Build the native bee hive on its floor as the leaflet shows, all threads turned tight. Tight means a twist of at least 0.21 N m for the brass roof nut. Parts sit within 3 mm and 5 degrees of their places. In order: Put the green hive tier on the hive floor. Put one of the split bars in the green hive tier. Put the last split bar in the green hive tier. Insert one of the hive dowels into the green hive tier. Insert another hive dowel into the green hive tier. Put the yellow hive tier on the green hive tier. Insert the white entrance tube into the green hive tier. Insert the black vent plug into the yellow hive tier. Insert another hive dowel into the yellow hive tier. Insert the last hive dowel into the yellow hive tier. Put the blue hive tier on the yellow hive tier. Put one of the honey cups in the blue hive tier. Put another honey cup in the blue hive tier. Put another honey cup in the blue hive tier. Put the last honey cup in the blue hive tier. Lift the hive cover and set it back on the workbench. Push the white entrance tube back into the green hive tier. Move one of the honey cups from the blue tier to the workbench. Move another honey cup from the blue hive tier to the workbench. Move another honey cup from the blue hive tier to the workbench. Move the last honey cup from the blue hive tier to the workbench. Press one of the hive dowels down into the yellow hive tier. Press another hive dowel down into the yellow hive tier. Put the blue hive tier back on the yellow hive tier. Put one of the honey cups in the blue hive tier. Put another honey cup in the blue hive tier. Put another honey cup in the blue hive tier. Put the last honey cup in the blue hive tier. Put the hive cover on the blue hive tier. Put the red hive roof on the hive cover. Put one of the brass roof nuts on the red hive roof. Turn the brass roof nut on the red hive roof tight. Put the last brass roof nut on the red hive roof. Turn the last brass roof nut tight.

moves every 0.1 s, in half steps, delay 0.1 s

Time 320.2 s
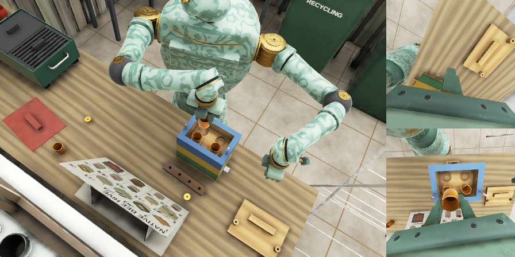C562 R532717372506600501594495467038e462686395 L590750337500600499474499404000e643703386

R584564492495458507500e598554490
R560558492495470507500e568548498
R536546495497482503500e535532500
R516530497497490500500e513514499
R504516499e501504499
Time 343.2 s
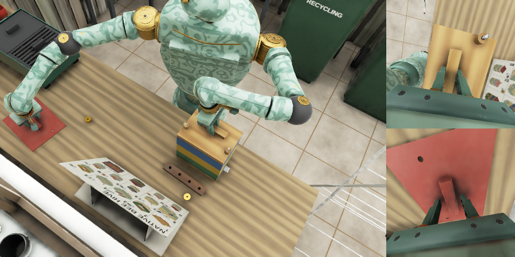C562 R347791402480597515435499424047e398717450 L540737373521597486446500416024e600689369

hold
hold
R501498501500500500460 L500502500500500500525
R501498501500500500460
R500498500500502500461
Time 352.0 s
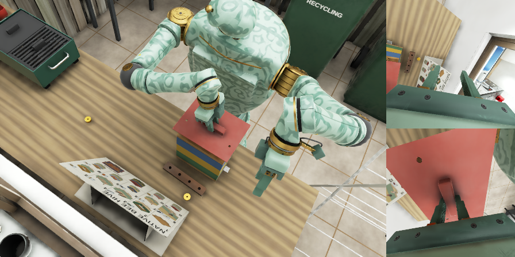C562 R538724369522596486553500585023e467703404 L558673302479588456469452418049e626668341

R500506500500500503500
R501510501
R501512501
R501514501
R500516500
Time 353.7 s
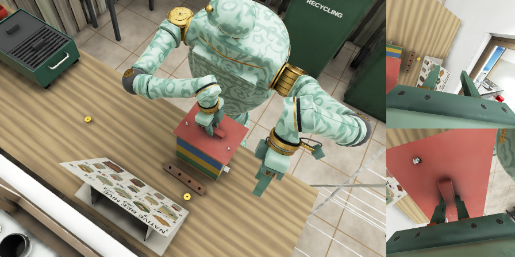C562 R538731369521597486553501585023e468710404 L558673302479588456469452418049e626668341

hold
hold
R501500501500500500523
hold
hold
hold
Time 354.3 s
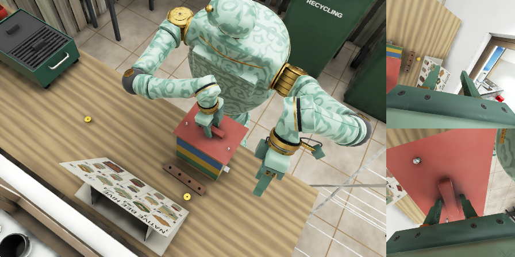C562 R538731370522597486553501585046e467710404 L558673302479588456469452418049e626668341

R499486501 L496514504501502499496
R497466503 L485542511506506497500
R479450513501506501500 L474570516511510498500
R450446531504512502500 L465588521513512496500
R424454547507518502500 L462598523514512495500
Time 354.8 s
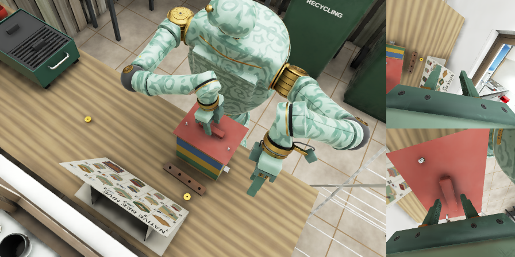C562 R537726370521597486554501584046e466705405 L555681303479590461465456417045e625672339

R409468557508520503500 L459602526517514495500
R406494560510522505500e426480567 L462602523516514497500
R410522559510522505500 L462602523516514497500
R421552552510522505500 L462600523514514495500
R434576543510520505500 L463600525516514497500
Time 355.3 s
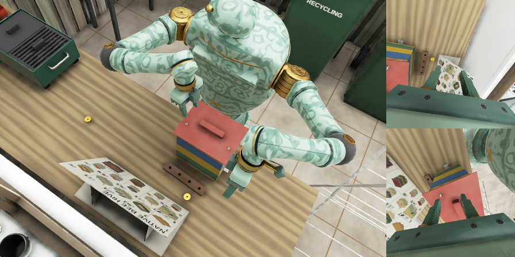C562 R515721384516598488568497573046e447697420 L545707309479595476454468417045e622685333

R450580534510518505500 L463600525516514497500
R463568525507514505500 L463600522516514497500
R477544516504510504500 L462600523514514498500
R490520509 L462600523516514499500
L465600524516514499500
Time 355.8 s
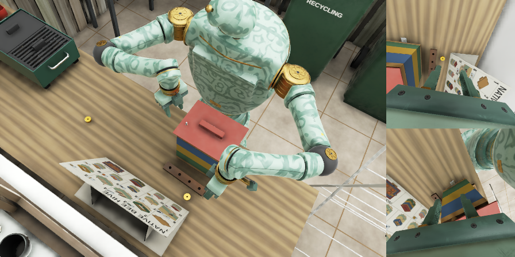C562 R502738392511599492578496562046e438708431 L534734315480598492442482420045e615699330

L465600524516514499500
L462600523514514501500
L462598523514514501500
L463598522514514501500
L466596522514514501500
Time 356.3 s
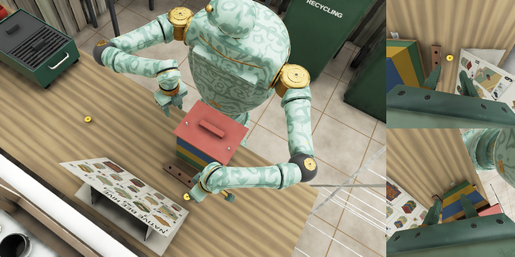C562 R502739392511599493579496562046e438708432 L524760320481598508432493427045e606714330

L474584518511510501500
L484564512508506500500
L493542507
L497522503500502500500
L499508501
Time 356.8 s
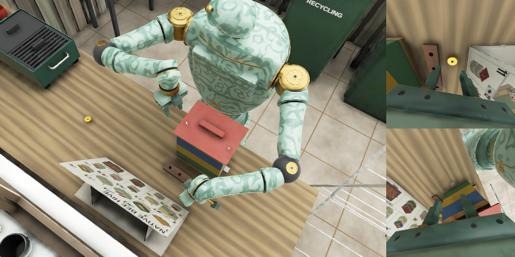C562 R502738392511599493579496562046e438708432 L518780324482596519427500432045e599725332

hold
hold
hold
L500518500501500501500
L499538499
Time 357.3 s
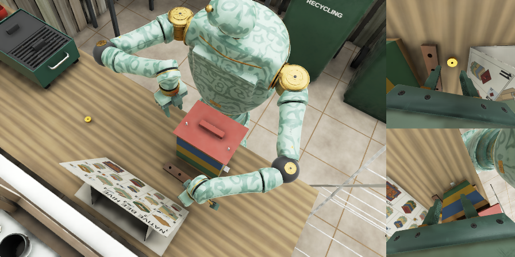C562 R502738392511599493579496562046e438708432 L518781324482597519426499432045e598725332

L500548500
L500540500
L501524501
L500508500499500501500
hold
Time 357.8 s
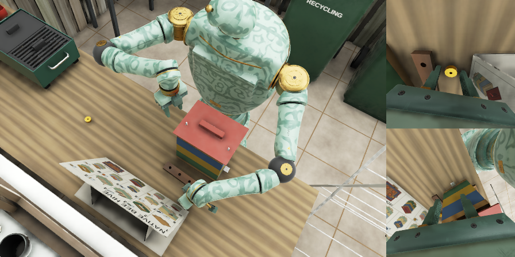C562 R502738392511599493579496562046e438708432 L518791324482596519426500432045e597730334

hold
L501498501500500500473
hold
hold
hold
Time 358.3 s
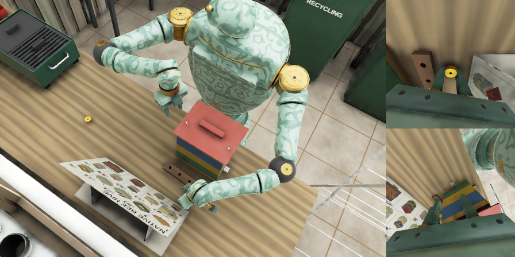C562 R502738392511599493579496562046e438708432 L518791324481596519426499432025e597730334

hold
L500496500500500500492
L500492500
L500470500
L500448500
L500436500
L501440501
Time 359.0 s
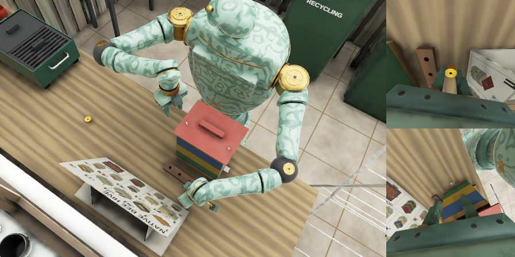C562 R502738392511599493579496562046e438708432 L518784324481596519426499432025e598728333

L500450500
L500462500
L501480501
L501492501
hold
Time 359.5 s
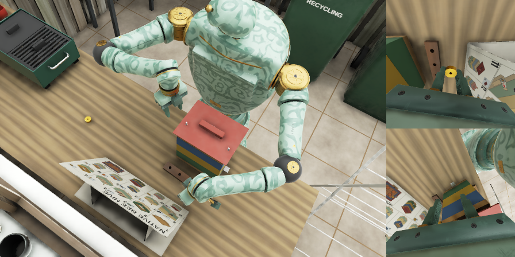C562 R502738392511599493579496562046e438708432 L518774324481596519426499432025e599722332

hold
R501494501 L499494501
R501482501e500476508 L499482501e501484504
R500468503e502452517 L501464501499500501500e501466510
R501454504499500501500e504436523 L503450503e501450513
R501444504e506430519 L503442503e498442513
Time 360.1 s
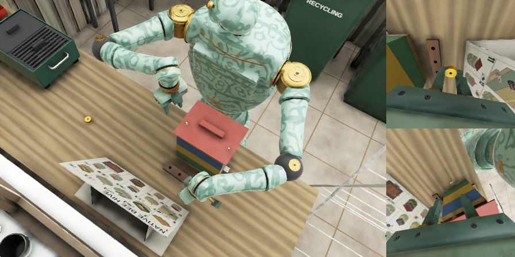C562 R502734392511599493579496562046e438703433 L518769324481596519426498432025e599718332

R501446501e508436517 L500446500e497444511
R500454500e506446516 L499454499e496450514
R500458500e508454515 L501460501e496454514
R501456501e508452515 L501456501e496452514
R501456501e506452513 L500456500e496450514
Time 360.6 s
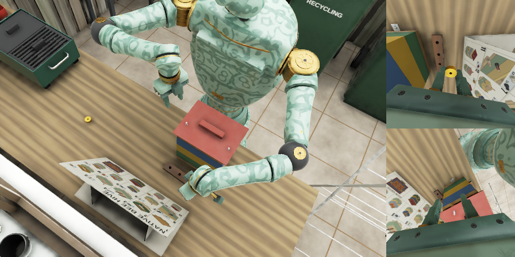C562 R502721392510599492579497562046e440687437 L518756324481596519426498432025e598704336

R500458500e506454513 L500458500e495452512
R500462500e506456513 L500460500e495454512
R500462500e506456513 L501462501e495454512
R500468500e505462512 L501470501e494456514
Re504476507 Le495472510
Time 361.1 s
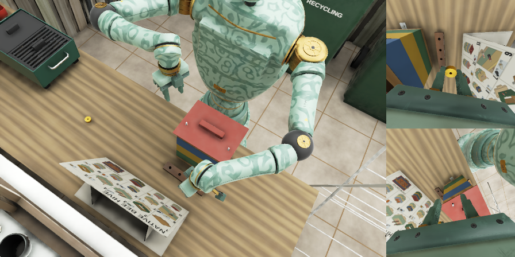C562 R502710392510599492578497562046e442674441 L518746324481596519426498432025e596692339

R500496500501500499500
L500502500501500499500
hold
hold
R497500503500502500500 L503490503499498501500
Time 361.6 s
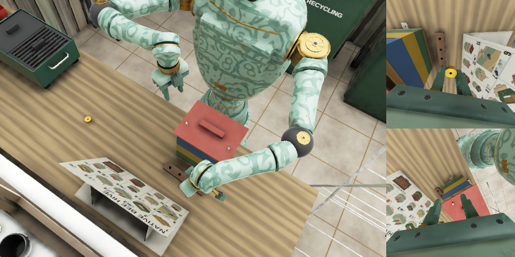C562 R502709392511599493578496562046e443672441 L518746324481596519426499432025e595688341

R476518506500514500500 L511466509500496500500
R449536509503528500500 L520438517500492500500
R426552516506538500500 L528412526500488500500
R413560517506544500500 L534400532500486500500
R408564518506548500500 L543400539501486499500
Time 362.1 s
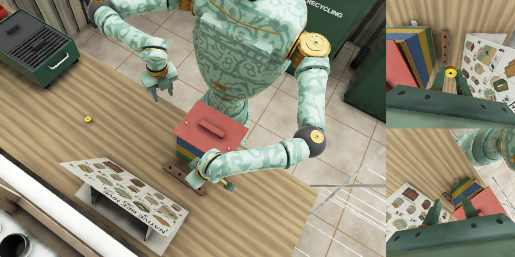C562 R490718394510599493590494544046e439676449 L522732328480596517431498427025e602683339

R407566516506548500500 L553410547501486499500
R408566518505548503500 L566438559501486499500
R408564518505548503500 L580468571501486499500
R408564518505548503500 L587488575503486500500
R407564516504548502500 L582498574503488500500
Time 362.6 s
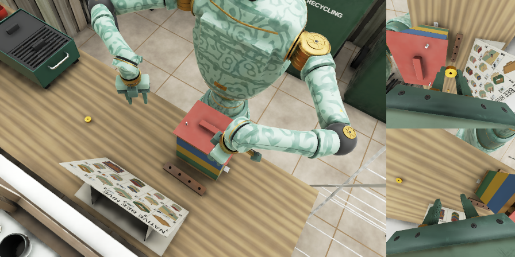C562 R466735398507600495600493501046e434684466 L539716342478597514441498419025e620676338

R409566515504548502500 L562510557501492499500
R407566516504550502500 L541516536501494499500
R407566516503550503500 L522516518
R409564515503548503500 L511508509
R409564515503548503500
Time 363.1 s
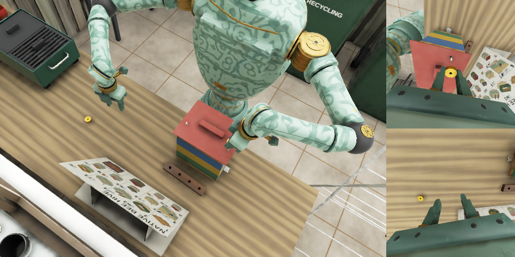C562 R442753402504600496590494458046e434690475 L551719352477596513447499415025e634679341

R409564515503548503500
R409564515503548503500
R410564514501548504500
R410562514501548504500
R417562513501544504500
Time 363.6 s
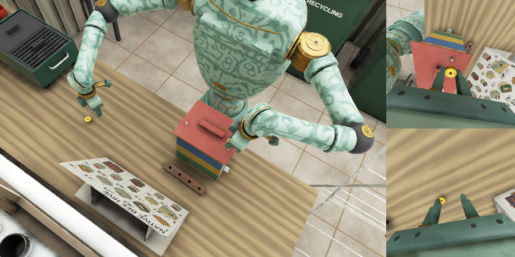C562 R417770406502600498564497423046e435696475 L551719352477596513446499416025e635679341

R440554508500532503500
R467544503500518503500
R486528499500508503500
R496514498
hold
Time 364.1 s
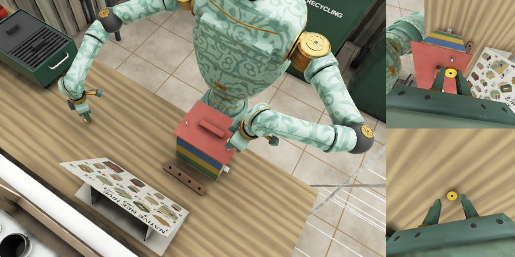C562 R406781408500600499547499412046e438702469 L551719352477596513446499416025e635679341

hold
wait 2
L501502501
L501508499
L501524499
L500536500
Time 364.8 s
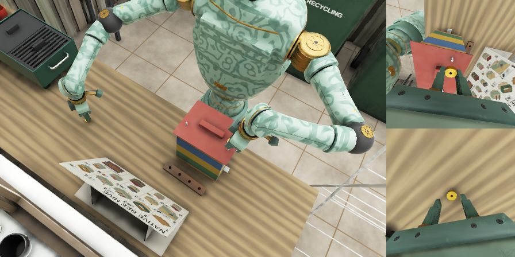C562 R406782408500600499547499412046e438703469 L551720352477596513446499416025e635680341

L501534501
L501524501
L501520501
L501518501
L501516501
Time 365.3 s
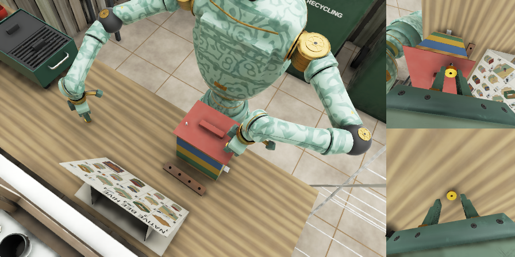C562 R406782408500600499547499412046e438703469 L551728352477596513446499416025e636683342

L501514501
L501508501501500499500
hold
hold
L501500501500500500512
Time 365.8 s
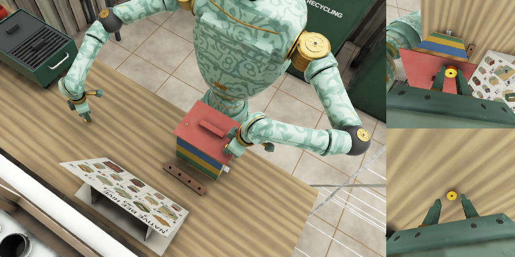C562 R406782408500600499547499412046e438703469 L551730352477596513447499416025e636685342

hold
L501498501497500494500
R500498500 L500498500493500490500
L500498500492500488500
L501498499492500488500
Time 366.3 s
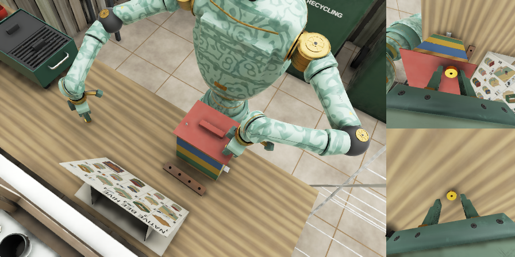C562 R406782408499600499547499412046e438703469 L551730352480597511447499416037e634684341

L503498500491500487500
L503500500491500487500
L503502500494500487500
L501502499494500487500
L501500499492500488500
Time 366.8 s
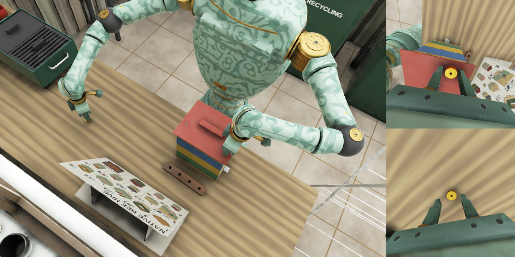C562 R406782408500600499547499412046e438703469 L551730352492600504447499416037e628681339

L501500499492500491500
L501500501495500494500
L501500501
hold
hold
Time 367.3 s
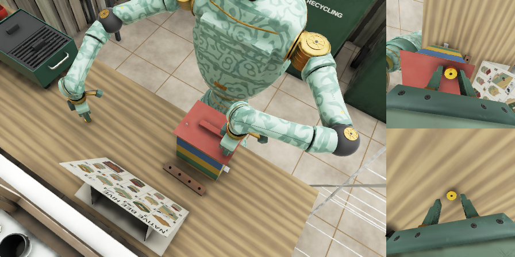C562 R406782408500600499547499412046e438703469 L552731352499600499446499416037e624679338

hold
L501498501500500500482
hold
hold
hold
L500500500500508500492
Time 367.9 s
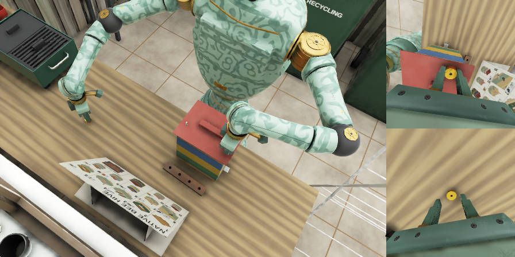C562 R406782407500600499547499412046e438703469 L552731352499600499446499416025e624679338

L500500500500546500500
L501500501500590500500
L501500501500614500500
L500500500500618500500
L500500500500618500500
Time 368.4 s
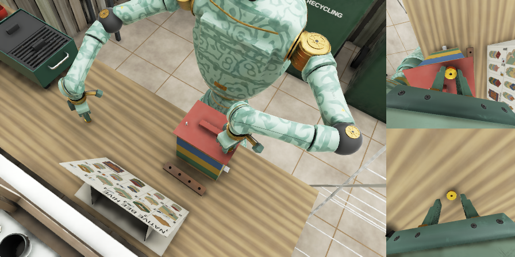C562 R406782408500600499547499412046e438703469 L552731352499600500411499455025e624676338

L500500500499618501500
L500500500499618501500
L500500500499620501500
L500500500499620501500e499474501
Re497494497 L500500500499618501500
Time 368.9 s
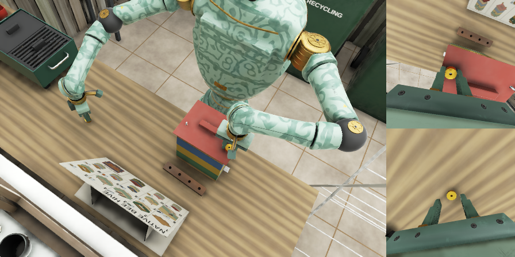C562 R406782408500600499547499412046e438703469 L552731352499600500417499556025e623670339

L500500500499618501500
L500500500499618501500
L500500500499620501500
L500500500499620501500
L500500500499618501500
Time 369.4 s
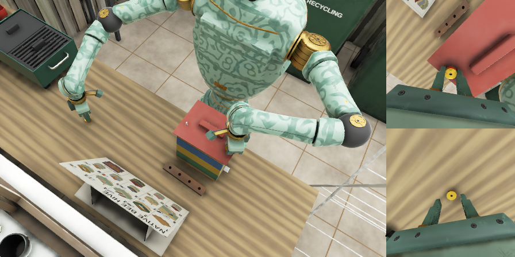C562 R406782408499600499547499412046e438702468 L552731352499600500509500600025e623664339

L500500500499618501500
L499500501499618501500
L499500501499618501500
L499500501499620501500
L500500503499620501500
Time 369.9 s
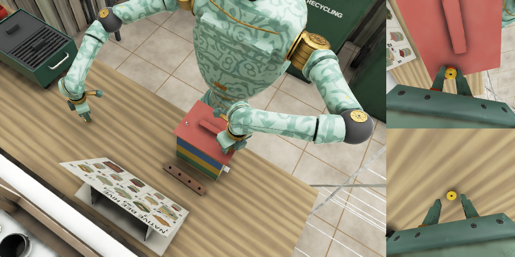C562 R406782407499600499547499412046e438702468 L552731352500600500591500540025e622660340

L500500503500618503500
L500500503501618501500
L501500501500620500500
L501500501500612500500
L501500501500570500500
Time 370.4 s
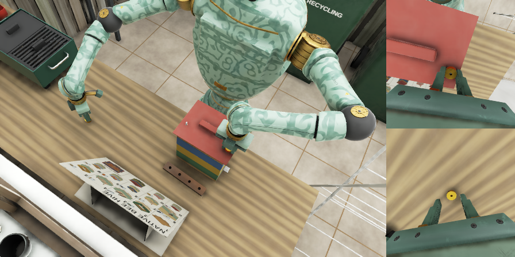C562 R406782408500600499547499412046e438702468 L552731352499600500579500439025e621656340

L501500501500528500500
hold
hold
L501500501500500500512
hold
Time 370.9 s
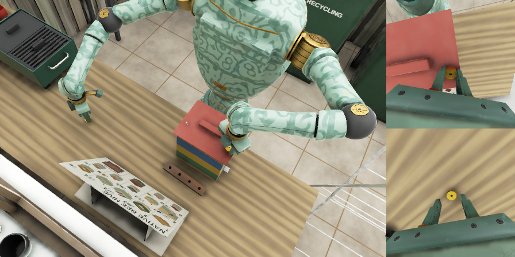C562 R406782408500600499547499412046e438702468 L552731352499600500556500417025e621655341

hold
hold
L500498500500492500500
L500498500500452500500e500500500
L500498500500410500500
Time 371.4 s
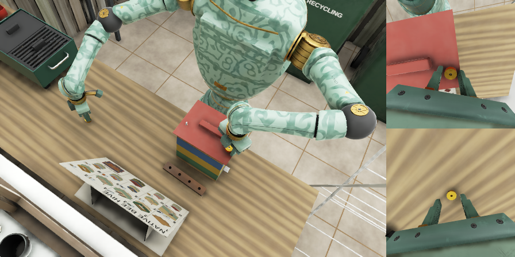C562 R406782408500600499547499412046e438702468 L552731352500600500560500420037e621655341

L500500500500388500500
L501500501500382500500
L501500501500382500500
L501498501501382501500
L500500500501382501500
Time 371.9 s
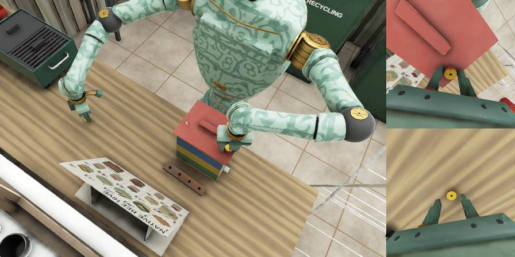C562 R406782408500600499547499412046e438702468 L552731352500600500600500508037e621658340

L500500500500382500500
L500500500500384500500e501508499
L501498501500384500500
L501498501500382500500
L501500501500382500500
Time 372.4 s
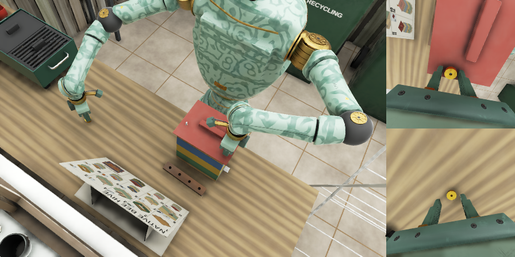C562 R406782408500600499547499412046e438702468 L552731352499600500542501591037e622662339

L501500501501382499500
L500498500500382500500
L501500501500382500500
L501500501500384500500
L500500500500384500500
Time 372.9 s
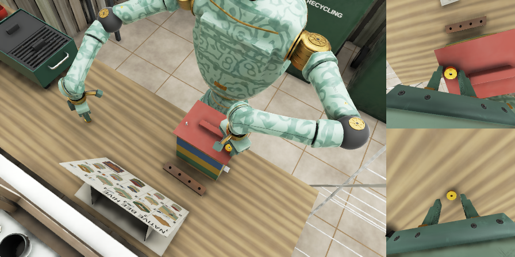C562 R406782408500600499547499412046e438702468 L552731352499600500441500581037e623667339

L500500500500382500500
L501500501500382500500
L501498501500384500500
L501498501500384500500e504516499
L500500500500382500500
